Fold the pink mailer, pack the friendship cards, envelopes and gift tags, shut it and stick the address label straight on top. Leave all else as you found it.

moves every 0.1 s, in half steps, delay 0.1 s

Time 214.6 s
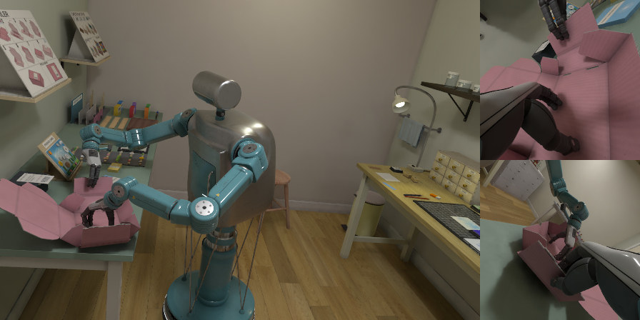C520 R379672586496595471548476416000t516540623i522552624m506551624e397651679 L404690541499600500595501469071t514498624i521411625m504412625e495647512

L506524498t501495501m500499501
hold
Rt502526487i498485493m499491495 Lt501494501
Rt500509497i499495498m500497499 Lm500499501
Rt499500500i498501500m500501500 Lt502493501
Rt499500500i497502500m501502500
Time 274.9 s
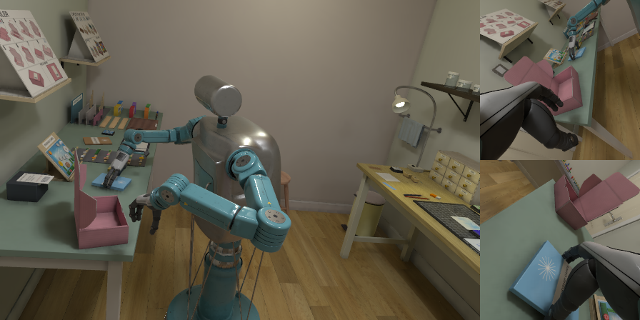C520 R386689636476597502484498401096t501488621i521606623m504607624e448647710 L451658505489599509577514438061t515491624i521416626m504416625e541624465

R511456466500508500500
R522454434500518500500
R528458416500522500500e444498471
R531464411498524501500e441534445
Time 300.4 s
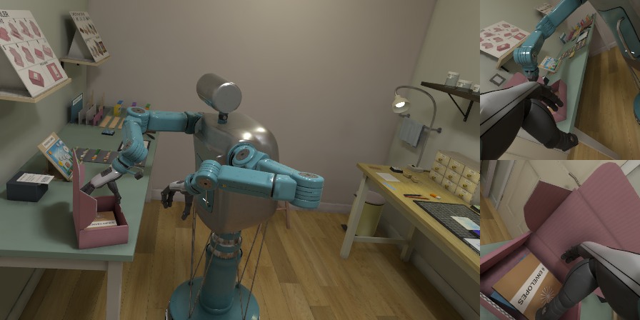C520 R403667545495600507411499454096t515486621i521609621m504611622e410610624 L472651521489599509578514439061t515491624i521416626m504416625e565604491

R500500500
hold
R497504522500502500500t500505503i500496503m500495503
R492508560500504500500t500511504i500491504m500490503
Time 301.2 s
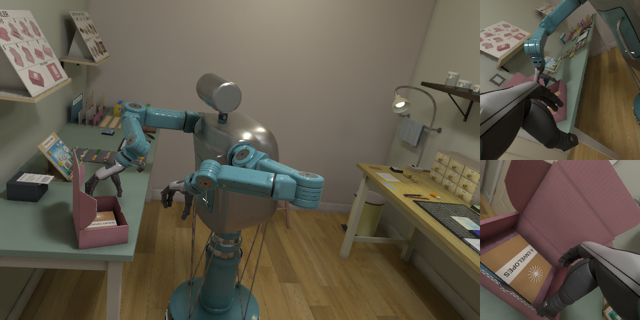C520 R401668564495600507409498458086t515497625i521597625m504598625e403610638 L472650521489599509578514439061t515491624i521416626m504416625e565604491

R485512599502510499500t500498500e479500586
R486510598502508499500t500501500m500499500e485500586
R487510600500508500500t500504500i500498500m500499500e490502590
R485510599500508500500t500501500i500501500e497504592
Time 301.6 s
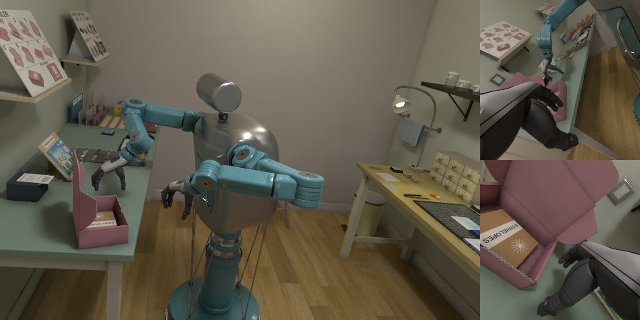C520 R398670585495600507407498464084t515497625i521595625m504596625e399610656 L472650521489599509578514439061t515491624i521416626m504416625e565604491

R482510599502508499500t500502500i500498500m500498500e502504596
R479510599503508500500t500499500i500501500m499500500e510504592
R476510598501510502500e516506597
R474508595500510500500m500501500e524506601
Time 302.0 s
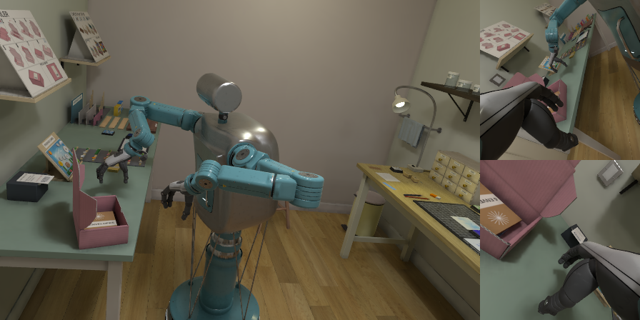C520 R395672606495600508405498469081t515498625i521595625m504595625e400610677 L472650521489599509578514439061t515491624i521416626m504416625e565604491

R472510596502508499500e532506598
R469510596500508500500e541510600
R469508596500508500500e550512598
R471506595501508502500e556508596
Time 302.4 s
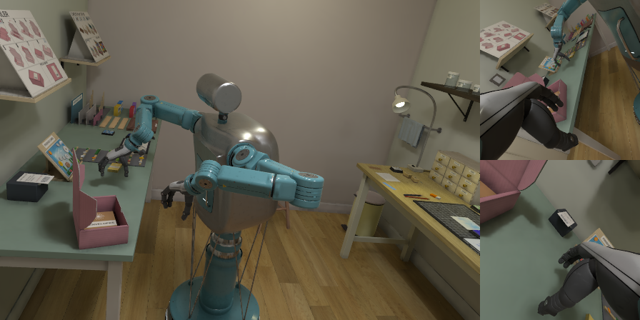C520 R389674626496600507403498476083t515498625i521595625m504596625e407612698 L472651521489599509578514439061t515491624i521416626m504416625e565604491

R471508595501508502500e561508587
R469510596500508500500
R469508596500510500500
R469508596500510500500
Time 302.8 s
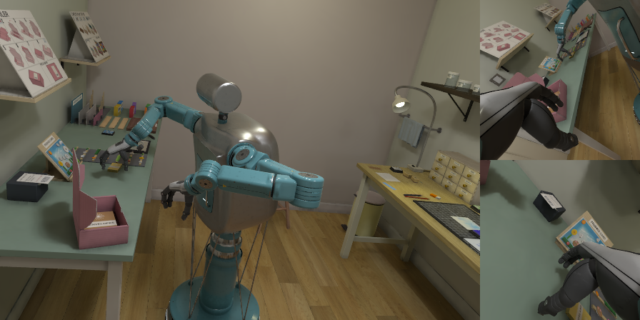C520 R383676647496600508402497481083t515498625i521595625m504596625e421614717 L472651521489599509578514439061t515491624i521416626m504416625e565604491

R469508596500508500500
R469508596501508502500
R473506591501508502500
R475506581500508500500
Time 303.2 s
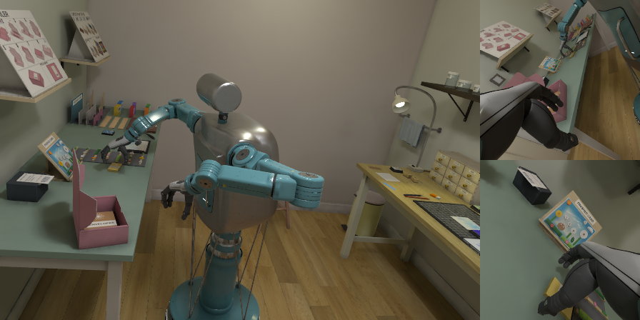C520 R377677667496600508401497487083t515498625i521595625m504596625e436617729 L472650521489599509578514439061t515491624i521416626m504416625e565604491

R479506563500506500500
R485504542
R492502522
hold
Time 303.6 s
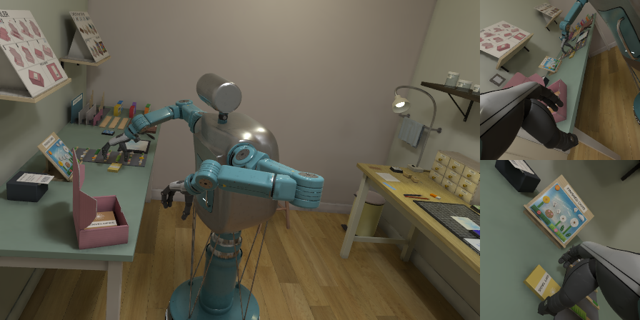C520 R373678679496600508400497491083t515498625i521595625m504596625e445618734 L472650521489599509578514439061t515491624i521416626m504416625e565604491

R500500500500502500500
R500500500
hold
R498514501t500504500i500494500m500494500
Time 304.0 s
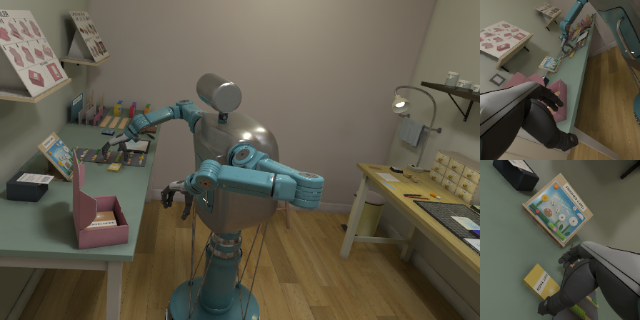C520 R373678680496600508400497491083t515498625i521595625m504596625e446618734 L472650521489599509578514439061t515491624i521416626m504416625e565604491

R497538502t500510500i500489500m500489500
R497550502t500510500i500488500m500488500
R498546501t500509499i500488500m500488500
R498536501t500509500i500488500m500488500
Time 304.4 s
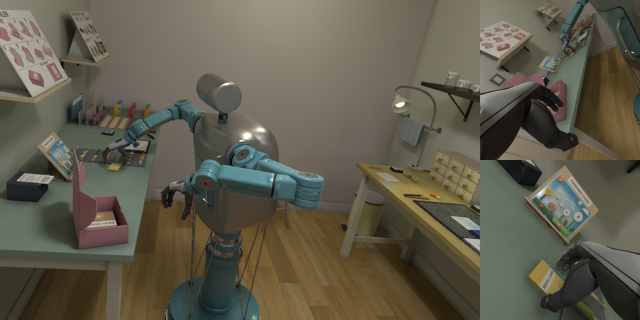C520 R373686680496600508400497491062t515507625i521584625m504584625e444618733 L472650521489599509578514439061t515491624i521416626m504416625e565604491

R500526500t500510500i500488500m500488500
R502516499t500511500i500495500m500493500
Rt500498500i500501500m500498500
R501508502t501505499i500496499m500499499
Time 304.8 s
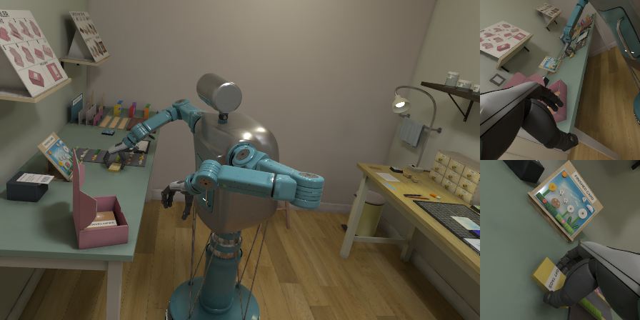C520 R373690680496600508400497491046t514514625i521574626m504574626e442618732 L473650521489599509578514439061t515491624i521416626m504416625e565604491

Rt502512498i500490498m500496498
Rt502518497i500487497m500494498
Ri500489498
Rt503519497i499488498m500493499
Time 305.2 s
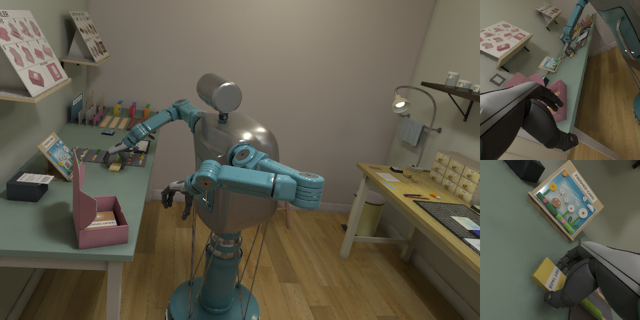C520 R373690680497600508400497491044t514514624i521572625m504573625e442618732 L472651521489599509578514439061t515491624i521416626m504416625e565604491

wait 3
R500502503
R500498503
R500492503
R500484500
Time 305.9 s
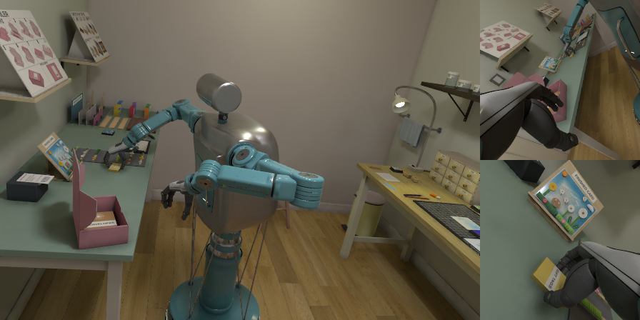C520 R373690680497600508400497491043t515514624i521572625m504572625e442618733 L472651521489599509578514439061t515491624i521416626m504416625e565604491

R500472500
R500460500
R499434498e518504506
R501412492e517504505
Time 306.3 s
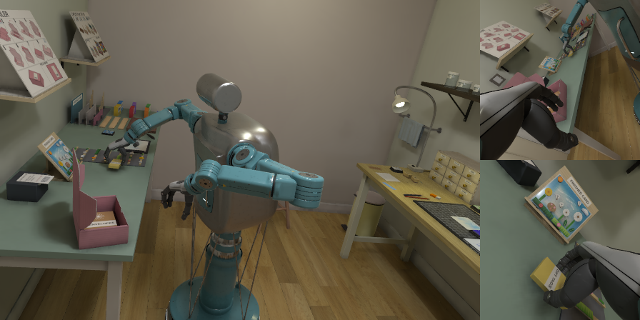C520 R373683680496600508400497491043t516514624i521572625m504572625e444617733 L472650521489599509578514439061t515491624i521416626m504416625e565604491

R509412470500496500500e496500498
R518430445500494500500
R524460422502492499500
R529484408502492499500
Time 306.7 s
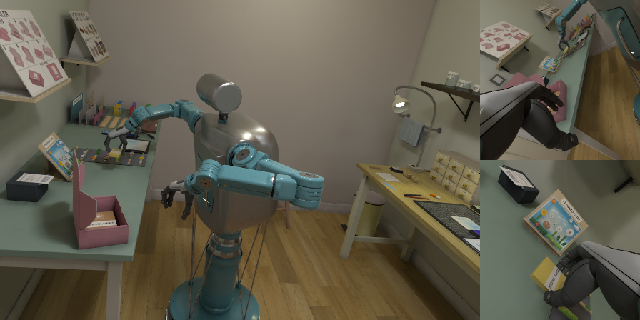C520 R375666672496600508401497489043t516514624i521572625m504572625e444617733 L472650521489599509578514439061t515491624i521416626m504416625e565604491

R531498401500492500500
R533502400500492500500
R533502400499490498500t501520497i500488497e424478440
R533500400499490498500
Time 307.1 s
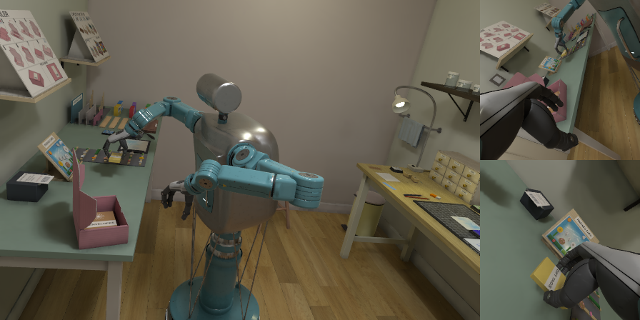C520 R381666651496600509402497483043t516514624i521572625m504572625e429615725 L472650521489599509578514439061t515491624i521416626m504416625e565604491

R531498401500492500500
R531500401500492500500
R531500401499490498500
R532500403499490498500
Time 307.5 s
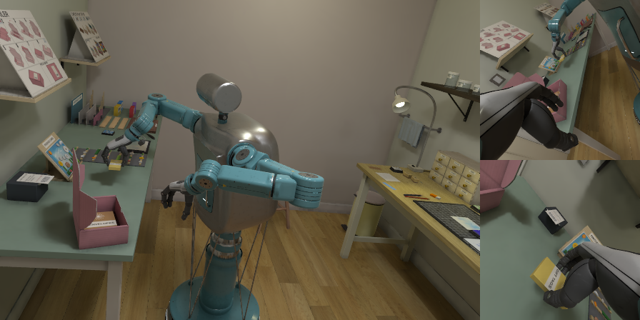C520 R388666630495600508403497476043t516514624i521572625m504572625e413610708 L472651521489599509578514439061t515491624i521416626m504416625e565604491

R534500401500490500500e453488397
R531500401500490500500e462486392
R527500399500492500500e471490390
R524502399500492500500e480498391
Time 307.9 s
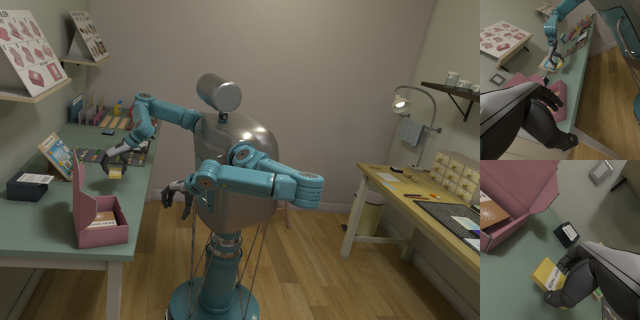C520 R394666609495600508405498469043t515514624i521572625m504572625e402608686 L472651521489599509578514439061t515491624i521416626m504416625e565604491

R520502397499490498500e487500400
R517504399499490498500e495502404
R514504399498490501500e502504406
R515504396498490501500e510506403
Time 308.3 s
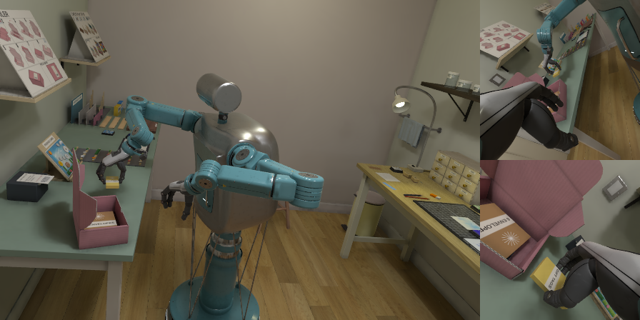C520 R398666587495600508407499463043t515514624i521572625m504572625e399608664 L472650521489599509578514439061t515491624i521416626m504416625e565604491

R515504396498490501500e515506406
R513504398499492498500e520506413
R513504398499492498500e525508416
R513504400498492501500e531510417
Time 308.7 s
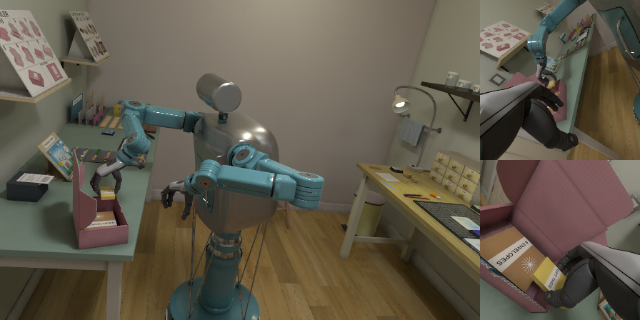C520 R400667565495600508409499458043t515514624i521572625m504572625e401609644 L472650521489599509578514439061t515491624i521416626m504416625e565604491

R512504409498492501500e533508425
R509502421498492501500
R506500444498494501500
R504500466498496501500
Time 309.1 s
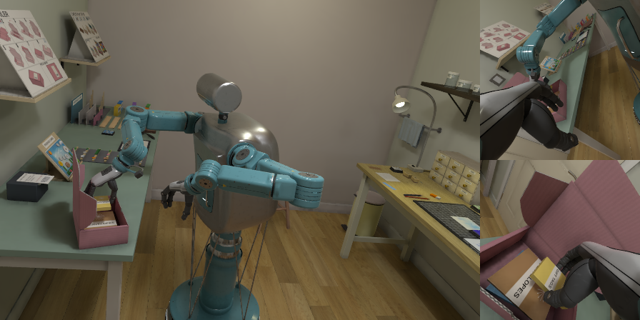C520 R402668547494600507412499453043t516514624i521572625m504572625e408610628 L472650521489599509578514439061t515491624i521416626m504416625e565604491

R502500483t500520497
hold
hold
hold
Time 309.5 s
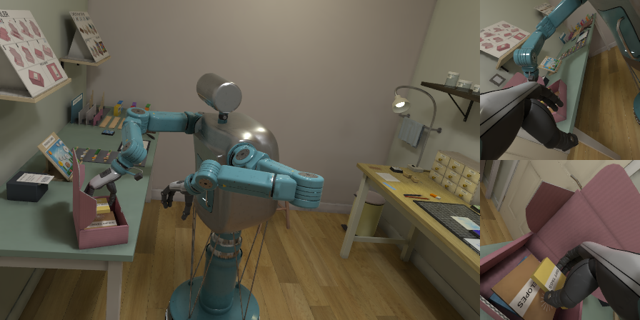C520 R403668544494600507413498452043t514514624i521572625m504572625e410611624 L472651521489599509578514439061t515491624i521416626m504416625e565604491

R498528501500498500500
R497556500500496500500
R497566500500496500500
R499558498
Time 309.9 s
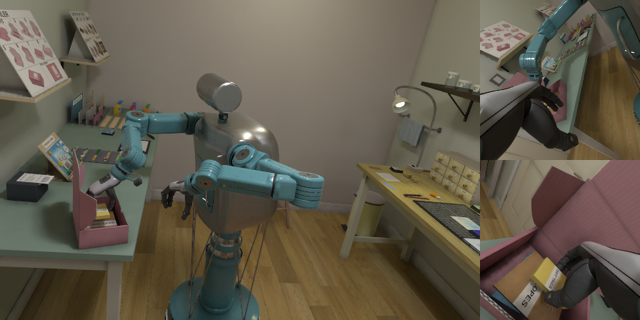C520 R402675544494600507413498450043t514514624i521572625m504572625e410615624 L472651521489599509578514439061t515491624i521416626m504416625e565604491

R500544500e503518495
R500530500
R500514500
hold
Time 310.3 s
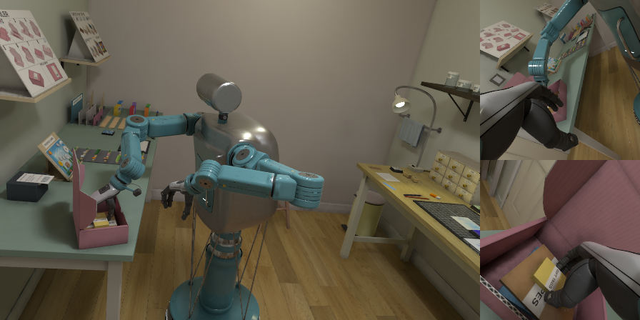C520 R402684543494600506414498450043t514514624i521572625m504572625e410619623 L472650521489599509578514439061t515491624i521416626m504416625e565604491

Rt502519497
hold
Rt502515498i499491498m500495498
Rt501505500i500497500m500498500
Rt500499500i500501500m500501500
Rt500499500i500501500m500501500
Rt500498500i500502500m500502500
Rt500498500i500502500m500503500
Rt500497500i500502500
Ri500502500
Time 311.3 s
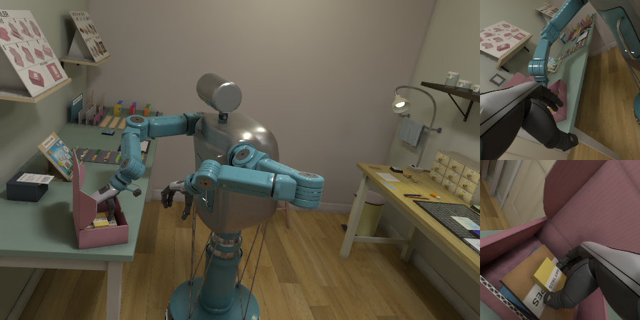C520 R402684543494600506414498450049t514512624i521575625m504576625e410620623 L472650521489599509578514439061t515491624i521416626m504416625e565604491

R500500503t500497500
R500480503
R500454500t500498500
R500440500t501502500i500503500m500503500
R500440500t501505500
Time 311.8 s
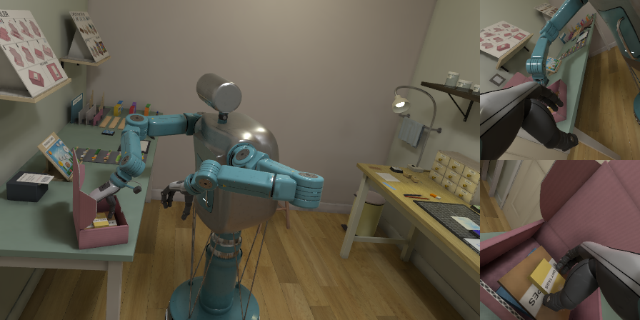C520 R402679544494600507414498450052t514509624i521576625m504576625e410617624 L472650521489599509578514439061t515491624i521416626m504416625e565604491

R500440500
R500444500e502464499
R500464500
R500486500
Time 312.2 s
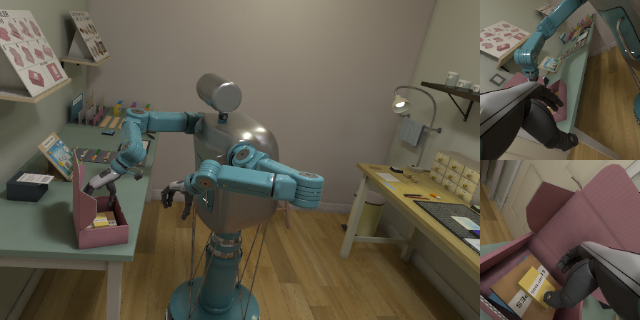C520 R402667544494600506414498450051t515513624i521579625m504579625e410611625 L472650521489599509578514439061t515491624i521416626m504416625e565604491

hold
hold
R515478532492500512500t500498500i500503500m500503500 L463496483511492501500t500497500i500502500m500503500
R530454560482500525500t500492500i500509500m500509500 L426492465520486502500t500495500i500504500m500505500
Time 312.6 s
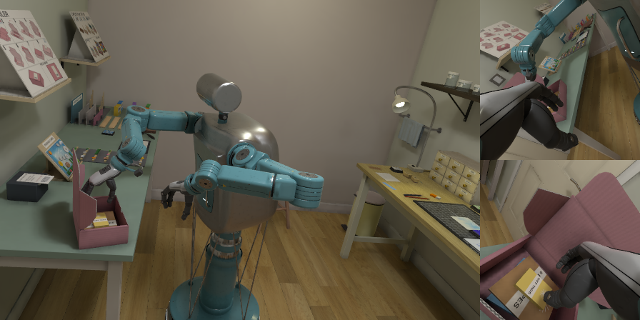C520 R402665544494600507414498450051t515514624i521579625m504579625e410609625 L472651521489599509578514439061t515491624i521416626m504416625e565604491

R533444573477500529500t500487500i500514500m500514500 L408490456525484503500t500495500i500504500
R532446569477500529500t500483500i500516500m500516500 L408490456525482503500t500495500i500505500m500505500
R521444549478502530500t500482499i500514500m500517500 L411490456524482504500t500499500i500501500m500500501
R506442526478502530500t500482497i500516497m500517498e500468516 L411492456524482504500t500495500i500504500m500502500
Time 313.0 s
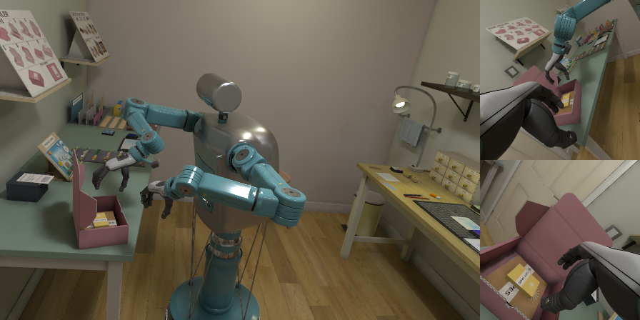C520 R408654557475596492417474451077t515501624i521593626m504593626e405603636 L455648513486596524584524451051t515486624i521420626m504421625e551617484

R486442498478502530500t500484494i500517493m500518494e505468503 L411492456524482504500t500499500i500502500
R474442477480500529500t500484492i500518490m500517491e508474497 L412492457524482504500t500496500i500504500
R467446465480500526500t502483489i500518488m500516489e508484491 L419492462521484504500t499500500i500500499
R467454462483500524500t499484489i500515488m501514489e507490489 L431494468518486503500
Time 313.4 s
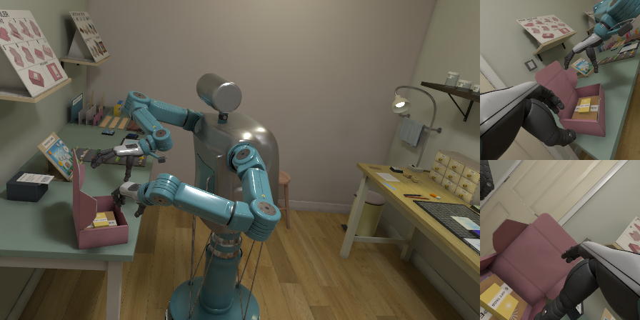C520 R405642557454586478425449458096t515480619i521614620m504615620e406597637 L436646505480590539588534467045t516483624i521423626m504422625e534629482

R475468472488500517500t500489490i500510491m501510491e507492489 L451496477512488503500t500501500i500499500
R485480484493500511500 L470496485507492502500
R494490492495500504500 L487498493
hold
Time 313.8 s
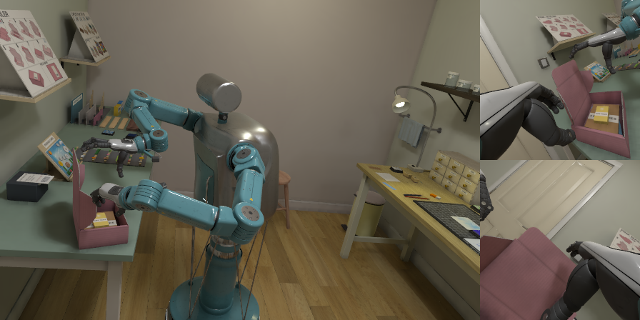C520 R399634551443577470432436464096t515464607i521629607m504629609e407595635 L424645500476585547590538478046t515483624i521423625m504422625e525632482

hold
hold
hold
Le497512502
Le489530509
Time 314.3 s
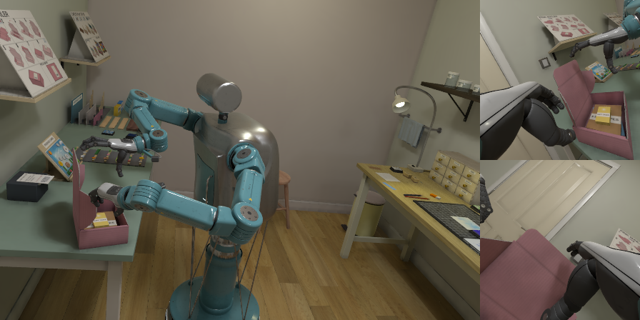C520 R399634550443576470432436464096t516464606i521630607m504630608e407595635 L424645500475585546590538478046t515484624i521423625m504422625e524633482

Le484542512
Le480544516
Le477546519
Le473546521
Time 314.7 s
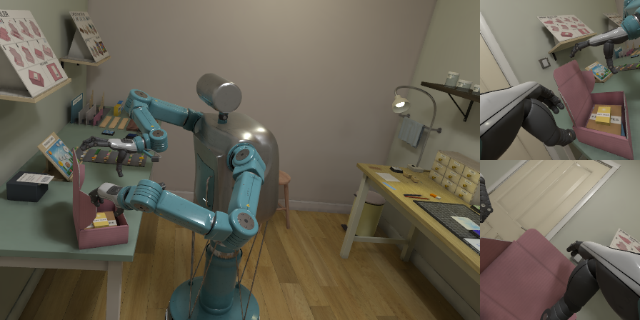C520 R399634551443577470432436464096t516464606i521630607m504630608e407595635 L424645500475585546590538478046t515484624i521423625m504422625e521640485

Le469546525
L499500498500500500500e466546527
Le466538525
hold
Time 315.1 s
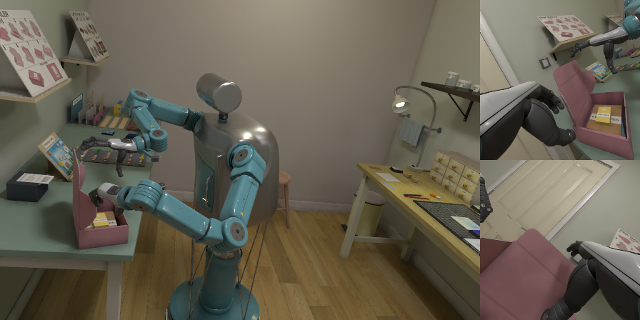C520 R399634551443577470432436464096t516464606i521630607m504630608e407595635 L424645500475585547590538478046t515484624i521423625m504423625e515650490

hold
L501500502500500500500
hold
L500500500
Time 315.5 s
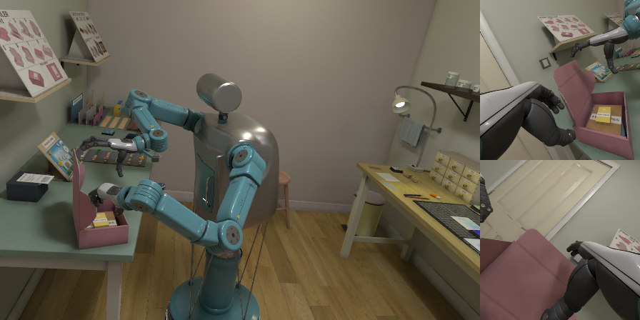C520 R399634551443577470432436464096t516464606i521630607m504630608e407595635 L424645500475585547590538478046t515484624i521423625m504423625e513652492

Re496514501
Re488546502
Re486566501
Re487578503
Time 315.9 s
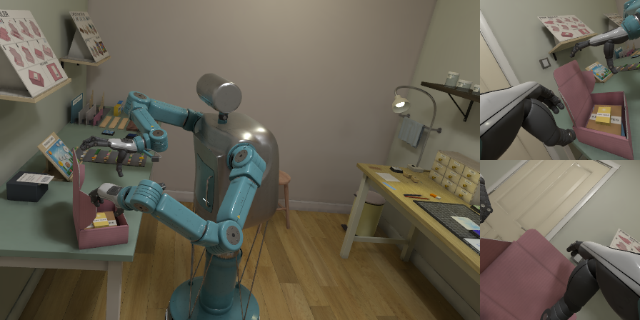C520 R399633550443577470432436464096t516464606i521630607m504630608e406599636 L424645500475585547590538478046t515484624i521423625m504423625e513652492

Re491580502
Re497580500
Re503580498
Re509578495
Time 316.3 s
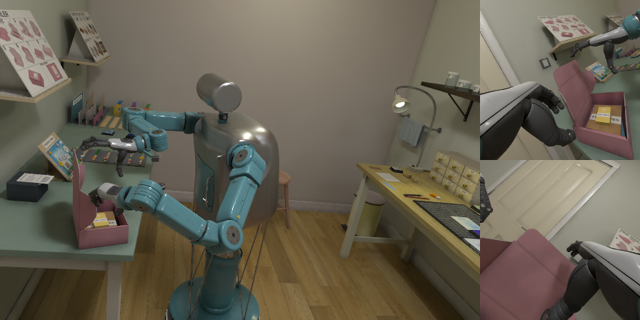C520 R399633551443577470432436464096t516464606i521630607m504630608e404616636 L424645500475585547590538478046t515484624i521423625m504423625e513652492

Re509558495
hold
hold
hold
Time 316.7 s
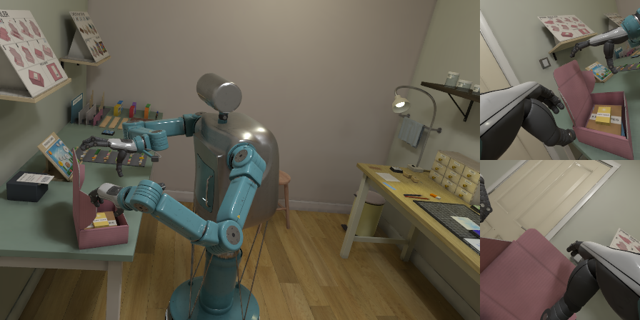C520 R399634551443577470432436464096t516464606i521630607m504630608e405627635 L424645500475585547590538479046t515484624i521423625m504422625e513652492

R477500487
R456504477
R456512477
R469518484
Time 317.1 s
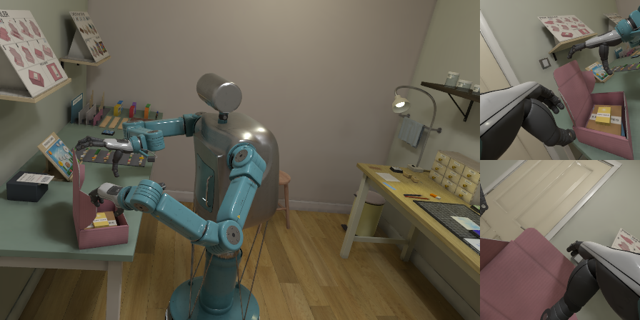C520 R395634548443577470432436464096t516464606i521630607m504630608e405627636 L424645500475585547590538478046t515484624i521423625m504423625e513652492

R484522490
R496526498500500503500
R512524508494500512500
R525520516489500519500
